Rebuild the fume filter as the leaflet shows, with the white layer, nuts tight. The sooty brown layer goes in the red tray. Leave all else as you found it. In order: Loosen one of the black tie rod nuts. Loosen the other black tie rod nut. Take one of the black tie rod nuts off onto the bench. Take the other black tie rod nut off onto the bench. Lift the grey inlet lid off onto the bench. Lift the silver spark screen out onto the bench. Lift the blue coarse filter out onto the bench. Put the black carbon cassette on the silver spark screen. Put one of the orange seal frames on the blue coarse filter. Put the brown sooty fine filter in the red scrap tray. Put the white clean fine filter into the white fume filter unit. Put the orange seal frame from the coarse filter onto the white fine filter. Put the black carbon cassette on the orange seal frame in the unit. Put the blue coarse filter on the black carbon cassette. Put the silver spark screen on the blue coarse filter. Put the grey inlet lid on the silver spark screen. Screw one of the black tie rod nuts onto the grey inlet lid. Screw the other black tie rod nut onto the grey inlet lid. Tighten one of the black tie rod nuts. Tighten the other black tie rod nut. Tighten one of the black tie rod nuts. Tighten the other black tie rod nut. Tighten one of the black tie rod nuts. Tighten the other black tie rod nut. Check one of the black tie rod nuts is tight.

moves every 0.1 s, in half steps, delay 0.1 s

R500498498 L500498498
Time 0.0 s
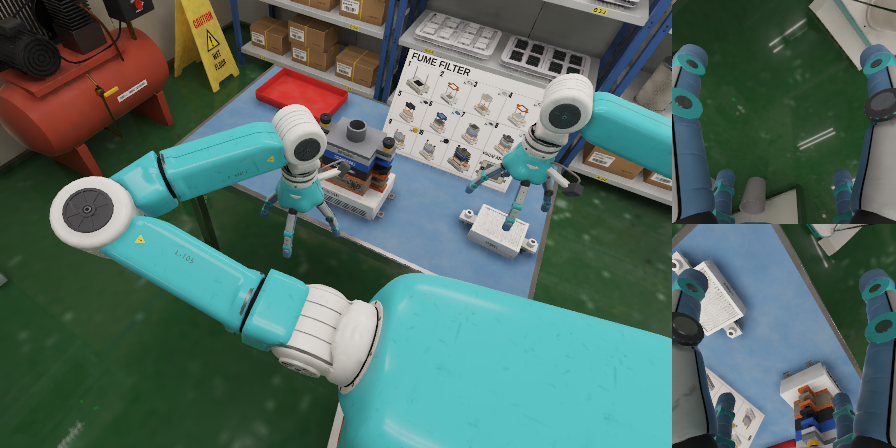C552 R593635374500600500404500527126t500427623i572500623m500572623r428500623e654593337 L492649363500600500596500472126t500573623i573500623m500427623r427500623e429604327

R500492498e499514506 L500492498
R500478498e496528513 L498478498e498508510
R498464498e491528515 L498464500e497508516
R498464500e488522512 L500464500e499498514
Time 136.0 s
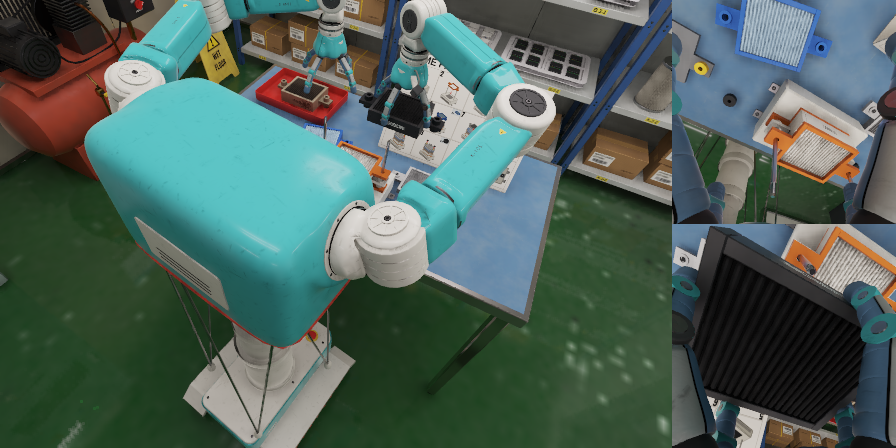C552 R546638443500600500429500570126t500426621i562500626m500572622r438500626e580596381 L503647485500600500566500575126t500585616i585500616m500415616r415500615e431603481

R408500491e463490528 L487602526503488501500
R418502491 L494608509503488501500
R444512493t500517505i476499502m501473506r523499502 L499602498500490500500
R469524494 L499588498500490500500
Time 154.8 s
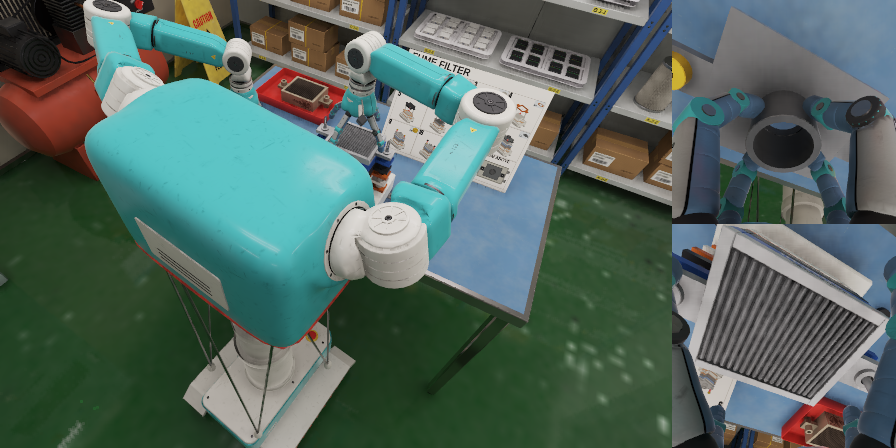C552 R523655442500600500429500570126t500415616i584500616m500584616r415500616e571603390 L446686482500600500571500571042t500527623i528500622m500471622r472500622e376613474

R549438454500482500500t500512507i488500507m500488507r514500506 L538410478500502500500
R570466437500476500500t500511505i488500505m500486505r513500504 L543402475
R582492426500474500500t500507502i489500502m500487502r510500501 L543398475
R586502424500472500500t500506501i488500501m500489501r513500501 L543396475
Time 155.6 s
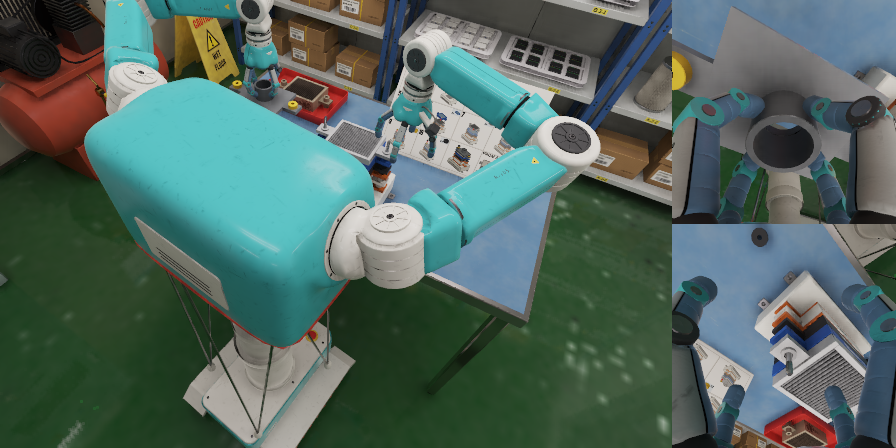C552 R550644417500600501410500543110t500434624i558500624m500558623r444500623e595599362 L463648473500600500571499570042t500527623i528500622m500471622r472500622e391602480

R560566446500440500500t500509500i489500500m500488500r512500500 L576450459
R538590467499430498500t500508500i489500500m500488500r512500500 L581470456
R517604483499426498500t500509500i489500500m500488500r512500500 L586484455
R504610495500428500500t500509500i488500500m500488500r512500500 L586494455e597490496
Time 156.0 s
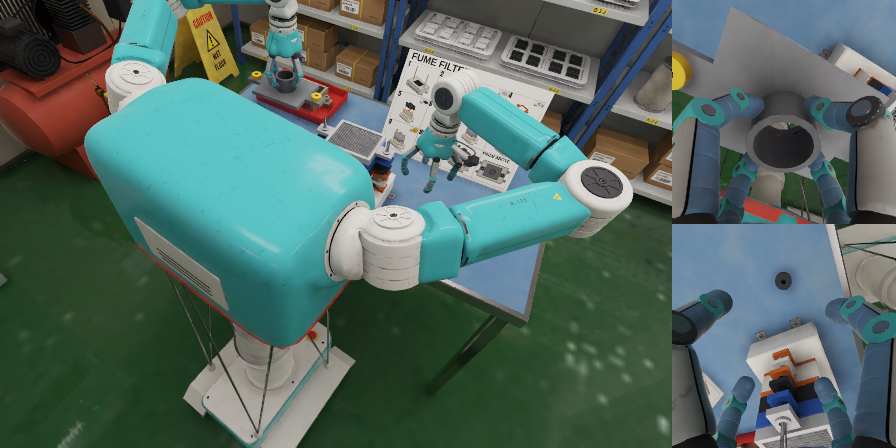C552 R563657406500600500400500504085t500446624i546500624m500544623r457500623e602606346 L480637464500600500571500570042t500527623i528500622m500471622r472500622e410598483

R501610497500434500500t500510500i488500500m500488500r511500500 L586498455500500500500
R499602498502456499500t500509500i493500500m500495500r505500500 L585498454
R497592499502480499500t500511500i494500500m500495500r504500500 L586498452
R499566498t500512500i496500500 L586496452
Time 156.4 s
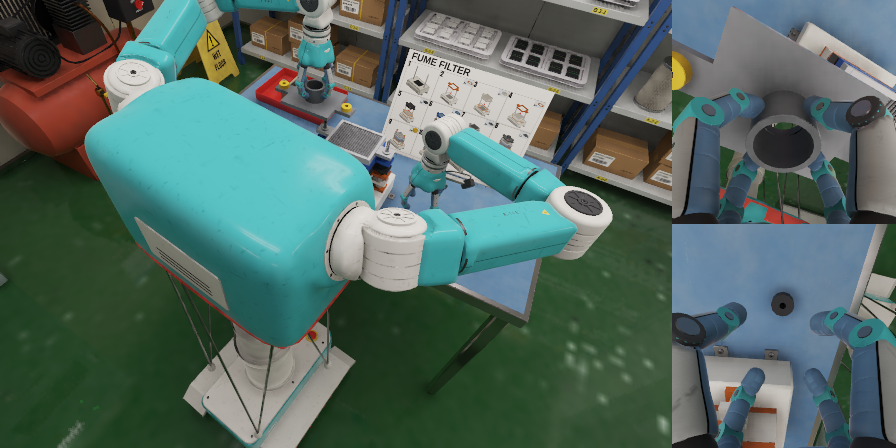C552 R563681405500600500409500460060t500458624i533500624m500532623r469500623e602619345 L498637454500600500571500570042t500527623i528500622m500471622r472500622e431596480

R499538498t500503499i495500499m500496499r504500499 L586496455
R499516498t500507497i487500496m500488496r512500496 L576498459
Rt500504499i496500499m500497499r503500499 L563502464499502498500
Rt500510498i490500497m500491497r509500497 L543512475
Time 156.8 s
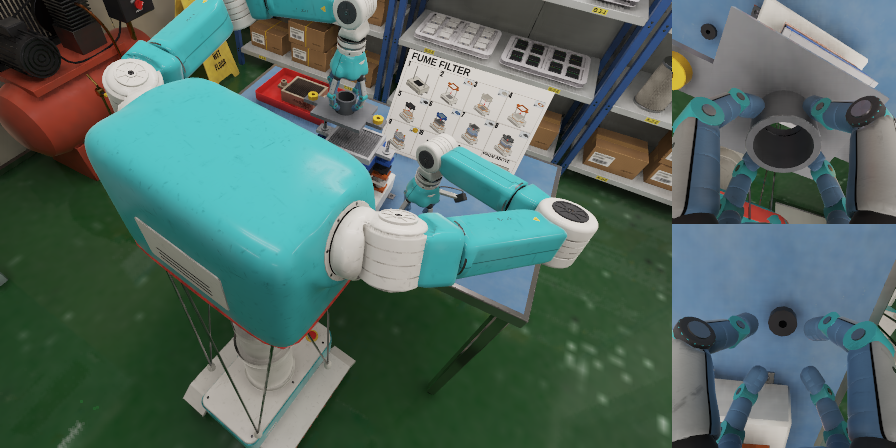C552 R563691405500600500409500458046t500467623i526500623m500527622r474500622e602625345 L516637445500600500571500570042t500527623i528500622m500471622r472500622e450595473

Rt500500501i506500502m500506502r494500502 L524524486
Rt500500501 L508528494
L501522497
Rm500503501 L499518498
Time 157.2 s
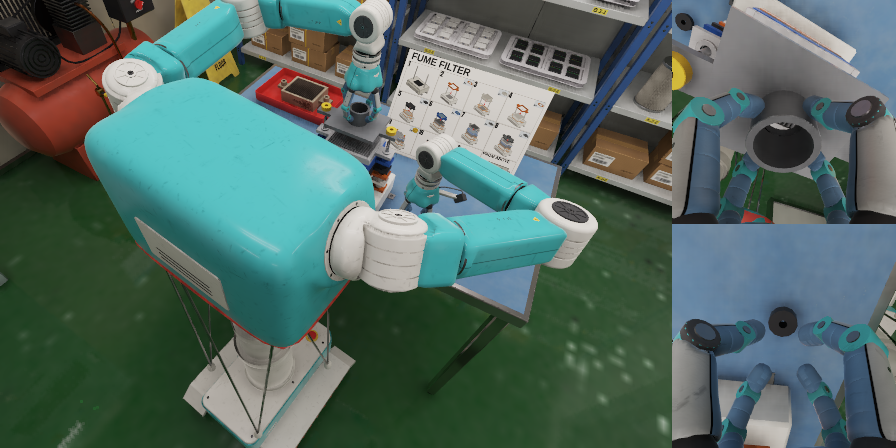C552 R563691405500600500409500458041t500472623i525500623m500526622r475500622e602625345 L523642441500600500572500570042t500527623i528500622m500471622r472500622e456598470

L499514498
L499512498
L499510498
hold
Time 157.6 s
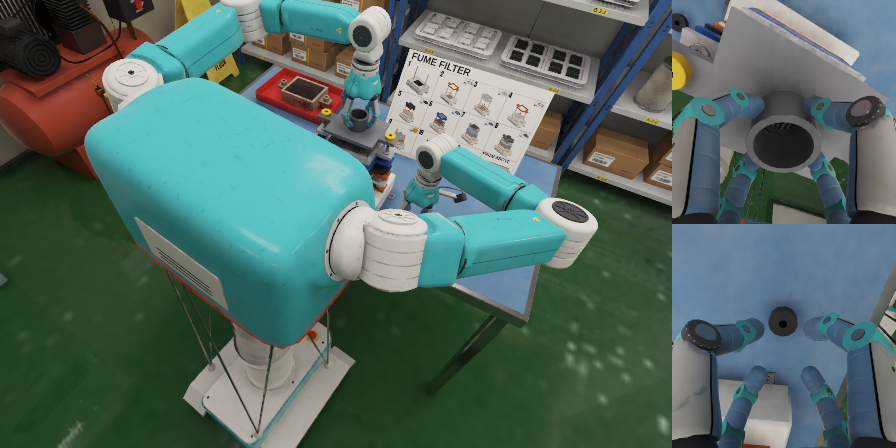C552 R563691405500600500409500458044t500472623i528500623m500529623r472500623e602625345 L523646441500600500572500570042t500527623i528500622m500471622r472500622e456600471

hold
hold
R500506500 L499504498
R500518500 L499514498
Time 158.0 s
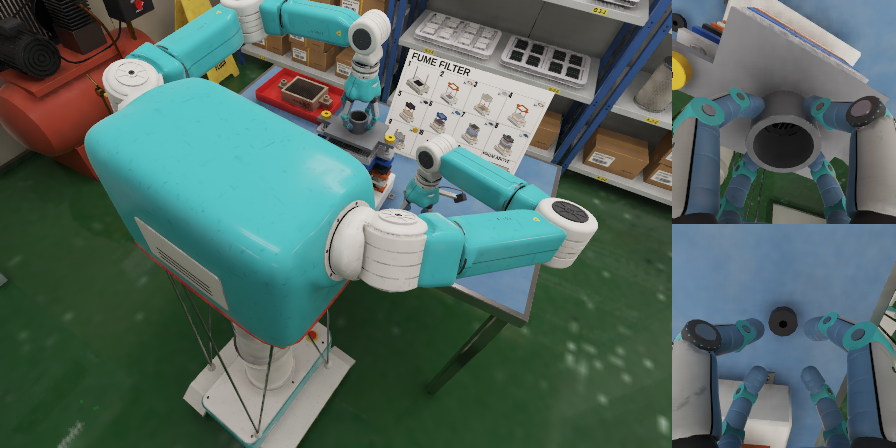C552 R563691405500600500409500458044t500472623i529500623m500529623r472500623e602625345 L523647441500600500572500570042t500527623i528500622m500471622r472500622e456601471

R499532498 L499520498
R497538499e495516506 L499518498
R499538498 L499516498
R499536498 L499512498t500488495i484500494m499518493r517500493
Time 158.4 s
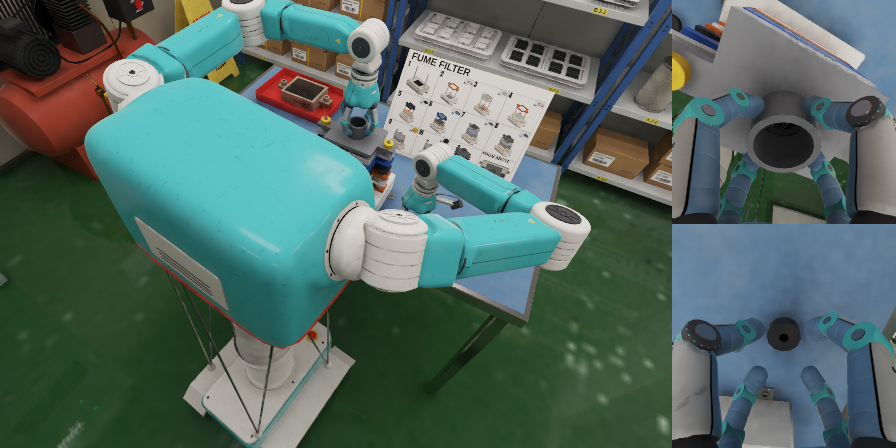C552 R563699406500600500409500458044t500472623i529500623m500529623r472500623e601628346 L523652441500600500572500570042t500527623i528500622m500471622r472500622e456603471

R499530498 L499506498501498502500t500496498i494500498m500506498r506500498
R499520498t500504500i495500500m500496500r504500500 Lt500501500i501500500m500499500r499500500
R499510498500498500500t500512500i488500500m500488500r512500500 L499498498500498500500t500502500i502500500m500498500r498500500
Rt500504499i493500498m500493498r506500498 Lt500503500i503500500m500497500r497500500
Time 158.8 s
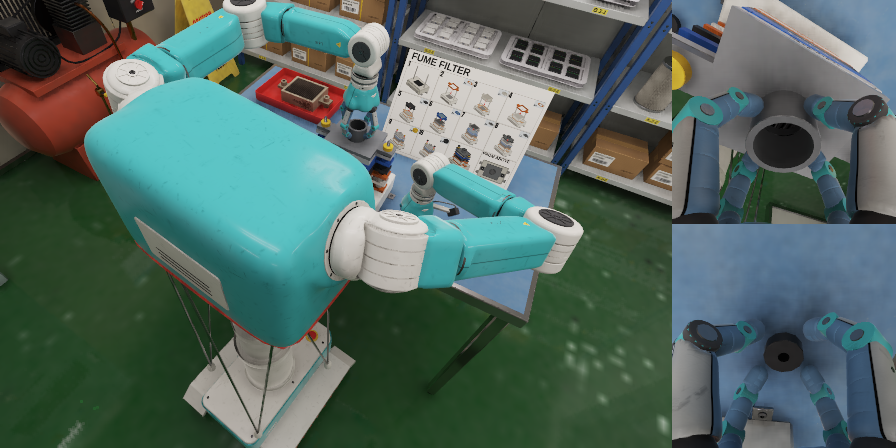C552 R563705405500600500409500458040t500474623i527500623m500527623r473500623e600631346 L523654441500600500571500570046t500529623i529500622m500470623r470500623e456604471

Rt500502500i497500500m500497500r502500500 Lt500504500i504500500m500496500r496500500
Rt500501499i498500499m500498499r502500499 Lt500510500i510500500m500491500r490500500
Rt500509497i489500496m500489496r511500496 Lr492500500
Rt500515494i480500490m500480491r520500491 L497496499
